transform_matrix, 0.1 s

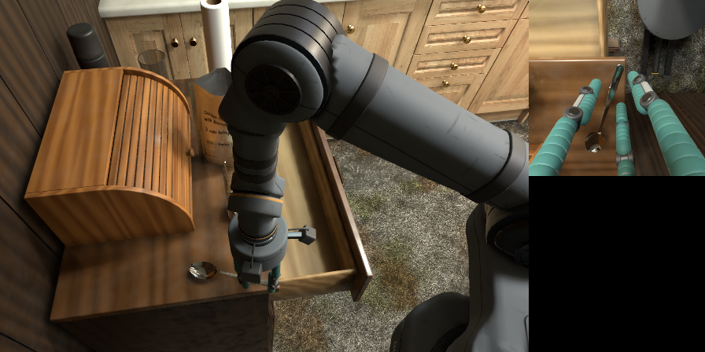R 372 -172 853, -1 0 -100, -94 35 1, 46. Base. Camera 262 121 1587, 20 -59 -78, -94 -33 0
matrix: -0.346 -0.938 -0.009 0.372 -0.938 0.346 -0.004 -0.172 0.007 0.008 -1.000 0.853; gripper: 0.046
base: 0.000 0.000 0.000

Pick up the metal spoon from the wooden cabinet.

matrix: -0.346 -0.938 -0.005 0.372 -0.938 0.346 -0.003 -0.172 0.004 0.003 -1.000 0.837
